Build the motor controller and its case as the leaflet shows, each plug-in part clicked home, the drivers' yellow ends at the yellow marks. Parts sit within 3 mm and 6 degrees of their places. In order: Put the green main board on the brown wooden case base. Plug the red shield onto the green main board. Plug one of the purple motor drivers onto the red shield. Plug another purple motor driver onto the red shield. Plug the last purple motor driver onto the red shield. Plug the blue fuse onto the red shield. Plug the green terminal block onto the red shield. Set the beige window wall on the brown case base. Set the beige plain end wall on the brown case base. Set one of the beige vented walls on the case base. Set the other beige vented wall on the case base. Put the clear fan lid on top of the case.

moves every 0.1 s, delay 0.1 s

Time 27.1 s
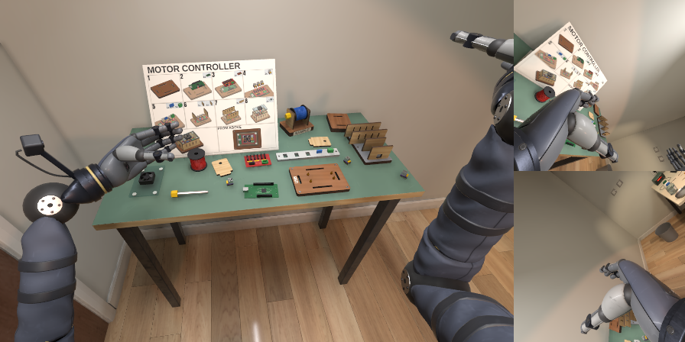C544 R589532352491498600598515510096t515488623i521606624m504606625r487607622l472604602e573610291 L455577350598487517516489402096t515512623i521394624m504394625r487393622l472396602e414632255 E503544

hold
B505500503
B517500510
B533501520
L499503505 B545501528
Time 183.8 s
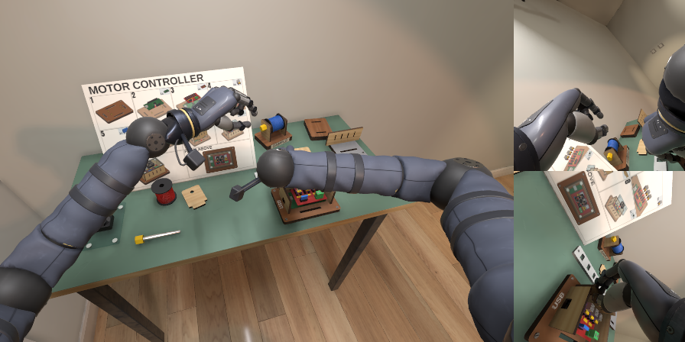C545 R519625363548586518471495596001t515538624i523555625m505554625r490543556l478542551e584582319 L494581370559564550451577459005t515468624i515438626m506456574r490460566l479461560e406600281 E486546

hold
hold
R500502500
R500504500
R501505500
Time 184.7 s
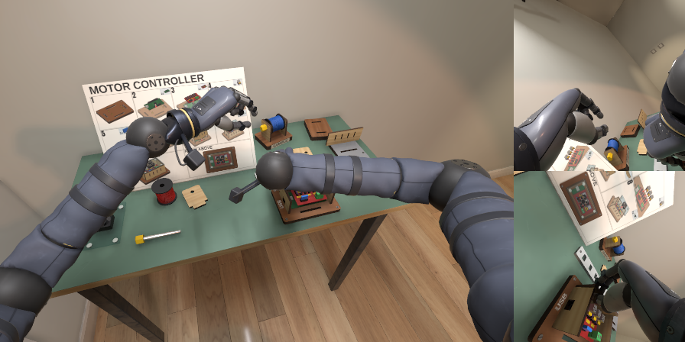C545 R519626363548586519471495596002t515538624i523555625m506554625r490543556l478542551e584582319 L494581370559564550451577459005t515468624i515438626m506456574r490460566l479461560e406600282 E486546

Rt500497500i500503500m500503500
R500499500t500497500i500504500m500503500
hold
Rm500503500r500499502l500499501
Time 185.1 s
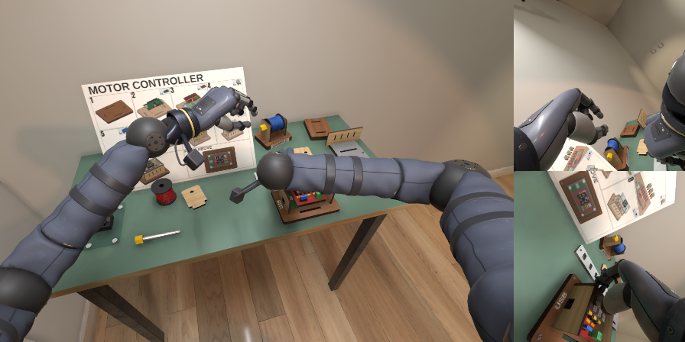C545 R519626363548586518471496596009t514534624i523559625m506558625r490543556l478542551e584582319 L494581370559564550451577459005t515468624i515438626m506456574r490460566l479461560e406600282 E486546

Rt500499500i500501500r500500504l501498505
Ri500501500r500499504l500499504
R500494500r500497505l500499503
R500484500m501501500r500497504l500500502
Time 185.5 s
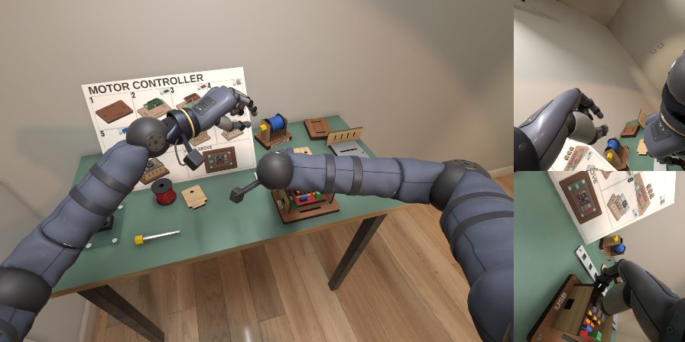C545 R519626363548586518471496596012t514533624i523560625m506560625r490542560l478540555e584582319 L494581370559564550451577459005t515468624i515438626m506456574r490460566l479461560e406600282 E486546

R506476507t501496500i500504500m501504500r500499504
R515473519500500499500r500501503
R524476530r500500502l500500502e514480499
R530482537501500499500r500500502
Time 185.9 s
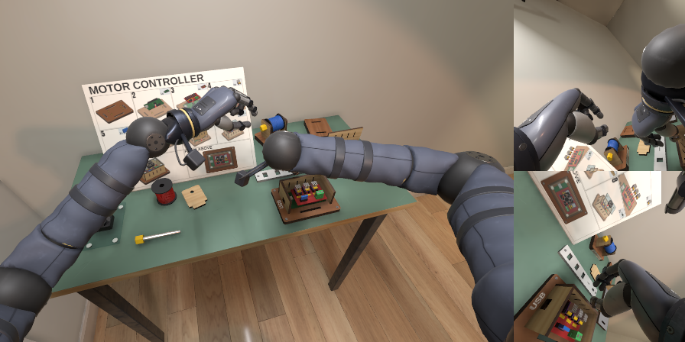C545 R524616369548586518471496596019t515530624i523564625m507564625r490541565l478540556e586578319 L494581370559564550451577459005t515468624i515438626m506456574r490460566l479461560e406600282 E486546

R532489539501500498500t500499500
R533493540l501500501
R533496541501500498500
R533498541l501500501
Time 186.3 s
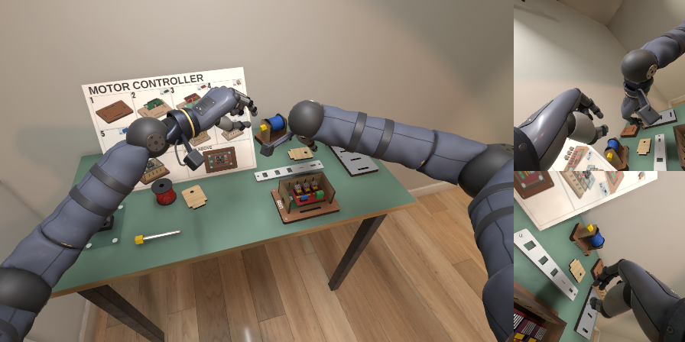C545 R538611386551584518472496596020t515529624i523564625m507564625r490540566l479540558e592572317 L494581370559564550451577459005t515468624i515438626m506456574r490460566l479461560e406600282 E486546

R533501541501500499500
R533503541501500498500l500499501e500496501
R532506540e498496502
R529509537501499499500
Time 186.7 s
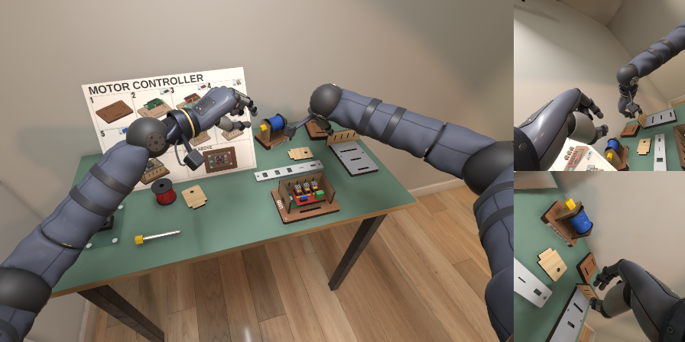C545 R553612404553583519472497596020t515529624i523564625m507564625r490540566l479539559e594571317 L494581370558564550451577459005t515468624i515438626m506456574r490460566l479461560e406600282 E486546

R523514529501499499500
R513518517501500499500
R505515507
R500508502
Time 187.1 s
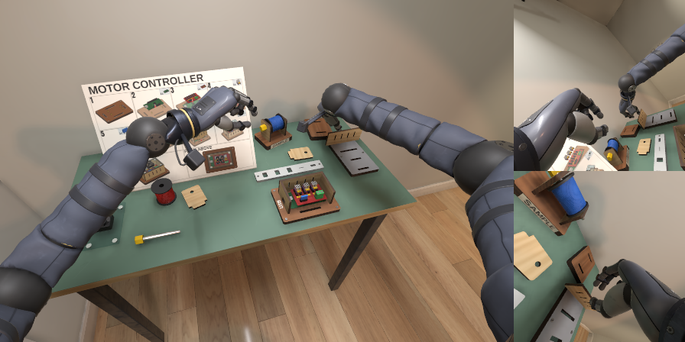C545 R561617414554582519472497596020t515529624i523564625m507564625r490540566l479539560e591572318 L494581370558564550451577459005t515468624i515438626m506456574r490460566l479461560e406600281 E486546

hold
R500500499
hold
hold
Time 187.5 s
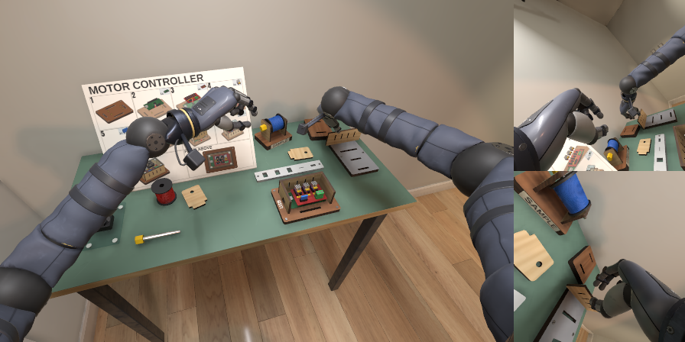C545 R562619415554582519472496596020t515529624i523564625m507564625r490540566l479539560e591573318 L494581370559564550451577459005t515468624i515438626m506456574r490460566l479461560e406600282 E486546

hold
R504509502
R509517503
R510518503
R509513503t500504500i500497500m500497500
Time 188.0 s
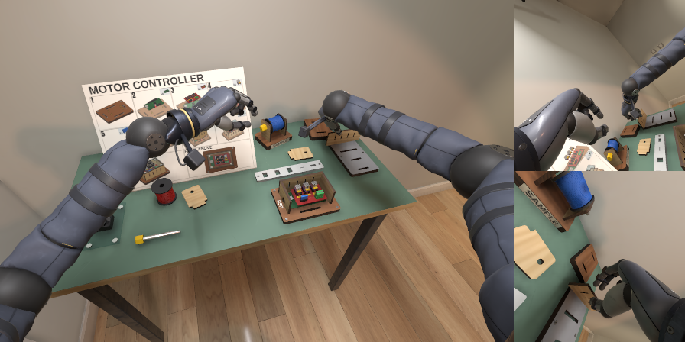C545 R564623416554582519472496596020t515529624i523564625m507564625r490540566l479539560e591574318 L494581370559564550451577459005t515468624i515438626m506456574r490460566l479461560e406600282 E486546

R506508502i500496500m500496500
R502504501t500504500i500496500m500496500
Rt500504500i500496500m500496500
Rt500504500i500496500m500496500
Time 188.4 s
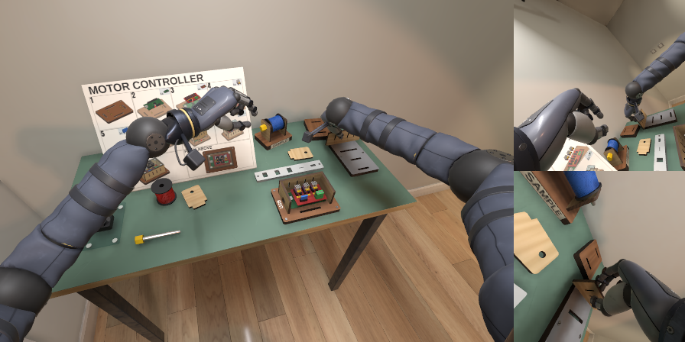C545 R566627417554582519472496596013t515533624i523561625m507561625r490540566l479539560e591576317 L494581370559564550451577459005t515468624i515438626m506456574r490460566l479461560e406600282 E486546

Ri500496500m500496500
Rt500504500i500496500m500495500
Rt500504500i500495500m500495500
Rt499502500i500495500m500495500
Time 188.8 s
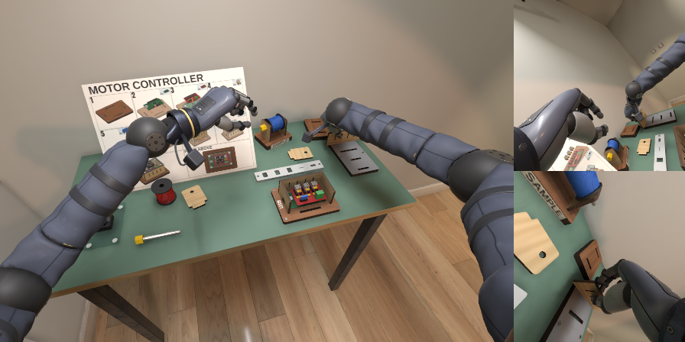C545 R566627417554582519472496596005t516536624i524557625m507556625r490540566l479539560e590576317 L494581370559564550451577459005t515468624i515438626m506456574r490460566l479461560e406600282 E486546

Rt500503499i500499499m499499499
R501500500t501510496i499497498m499497497r500500498l500501499
Rt502517493i498495497m499495496r500500497l501500497
Rt502518493i498493497m500493496
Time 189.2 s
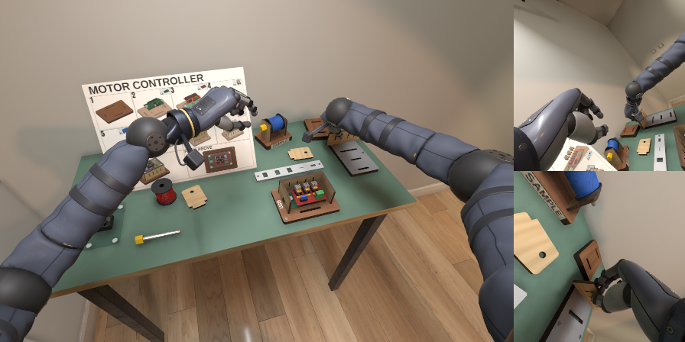C545 R566627417554582519472496596003t515537624i524555625m506555625r490540566l479539559e591576317 L494581370559564550451577459005t515468624i515438626m506456574r490460566l479461560e406600282 E486546

R500498500t501516494i498492497m500492497r500500497l501500497
R500489500t501515495r500500497l501500497
R499478498
R498471487r500500497l500500498e513486496
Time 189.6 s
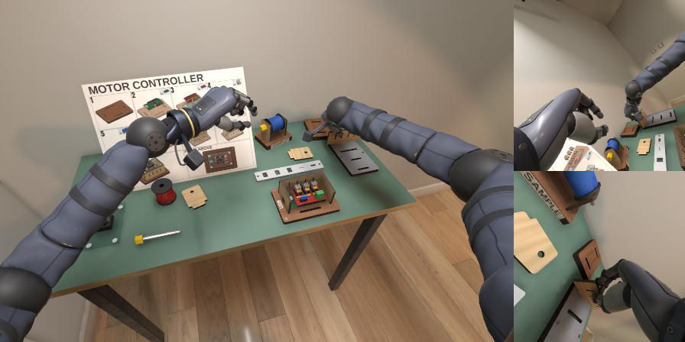C545 R567626417554582519472496596001t516539624i523555625m507555625r490540563l479539556e591575317 L494581370559564550451577459005t515468624i515438626m506456574r490460566l479461560e406600282 E486546

R497469474
R496475462r500500497l500500498
R495483453
R493489449
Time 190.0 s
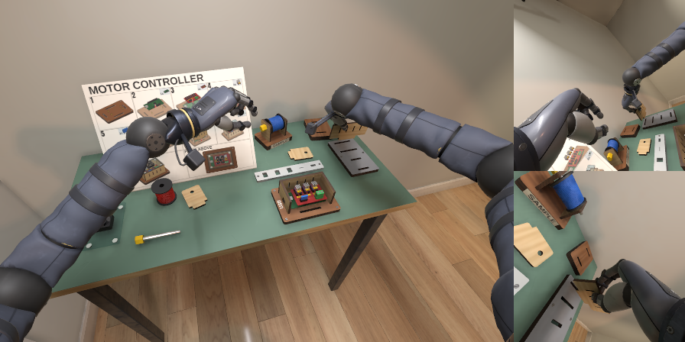C545 R565614409554582520471496596001t516539624i523555625m507554625r491540560l479539554e599570313 L494581370559564550451577459005t515468624i515438626m506456574r490460566l479461560e406600282 E486546

R492492449t501515494r499501498l500501499
R490494449e518493485
R488495449
R486496449
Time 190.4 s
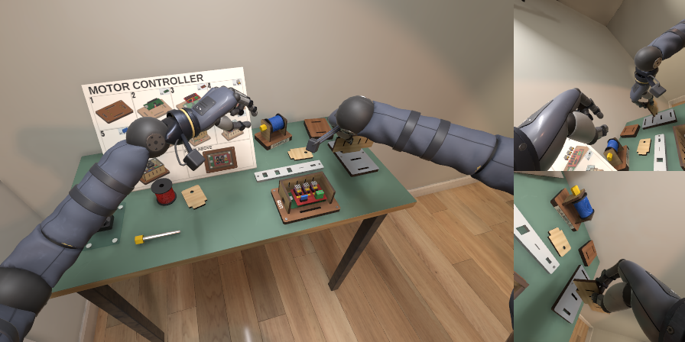C545 R561609385554582520471495596001t516539624i523555625m507554625r490540557l479540552e609568305 L494581370559564550451577459005t515468624i515438626m506456574r490460566l479461560e406600282 E486546

R484497449m499492496r500502499l500501499
R481498451
R477499453
R471502456
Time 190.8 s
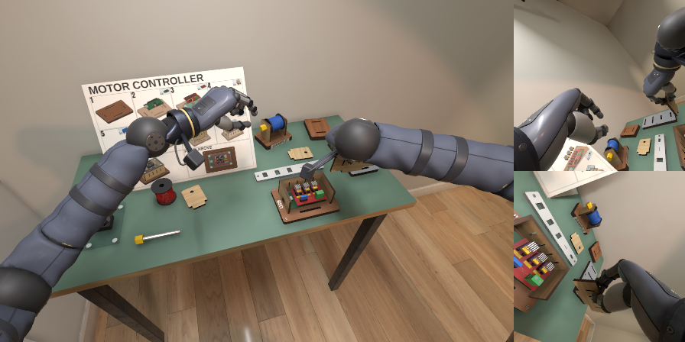C545 R554607363554582520471495596001t516539624i523555625m507554625r490542556l478541551e612568302 L494581370559564550451577459005t515468624i515438626m506456574r490460566l479461560e406600282 E486546

R466504461
R460509471e464515527
R456514480e456517529
R461523491e460519522
